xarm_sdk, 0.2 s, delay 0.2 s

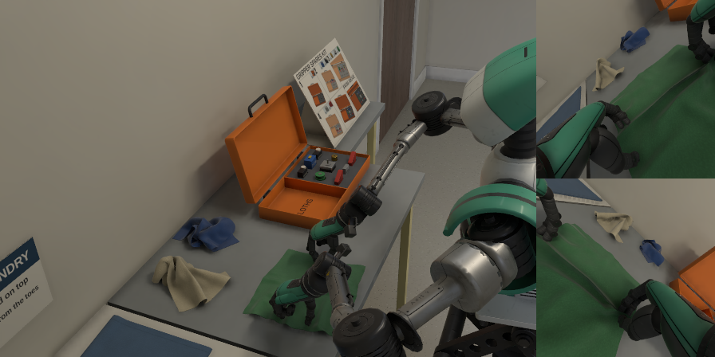R 477 -61 814, 1 0 -100, 99 13 1, 1, tips 16 41 122, 23 56 124, 6 58 124, -10 43 56, -22 42 51. L 463 163 816, 0 -1 -100, -100 9 0, 49, tips 15 -15 125, 24 -79 126, 7 -79 125, -10 -40 64, -21 -40 58. Base. Camera 9 1129 1838, 39 -76 -51, -90 -42 -6
right.set_servo_cartesian([476.7, -61.0, 813.9, 179.6, 0.0, 97.4])
right.set_gripper_position(6)
right.move_thumb(15.6, 41.4, 122.4)
right.move_index(22.8, 56.5, 124.3)
right.move_middle(5.6, 57.6, 124.1)
right.move_ring(-10.5, 43.2, 55.9)
right.move_little(-22.1, 41.8, 50.7)
left.set_servo_cartesian([462.8, 162.9, 815.7, -179.8, -0.3, -95.3])
left.set_gripper_position(435)
left.move_thumb(15.2, -15.3, 124.6)
left.move_index(23.8, -79.5, 125.6)
left.move_middle(6.5, -79.3, 125.2)
left.move_ring(-9.5, -40.4, 63.9)
left.move_little(-21.1, -39.7, 58.2)
base.move(0.0, 0.0, 0.0)

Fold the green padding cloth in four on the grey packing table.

right.set_servo_cartesian([475.9, -62.2, 809.7, 180.0, 0.1, 97.4])
right.set_gripper_position(0)
right.move_thumb(16.8, 52.5, 118.3)
right.move_index(22.1, 51.4, 122.7)
right.move_middle(5.4, 52.1, 121.8)
right.move_ring(-10.7, 43.4, 55.8)
right.move_little(-21.7, 41.8, 50.7)
left.set_servo_cartesian([460.1, 162.7, 810.9, -179.9, -0.3, -95.3])
left.set_gripper_position(461)
left.move_thumb(15.2, -13.0, 124.7)
left.move_index(23.8, -80.1, 125.8)
left.move_middle(6.5, -80.1, 125.1)
left.move_ring(-9.5, -40.4, 64.7)
left.move_little(-21.0, -39.6, 58.8)
base.move(0.0, 0.1, 0.0)
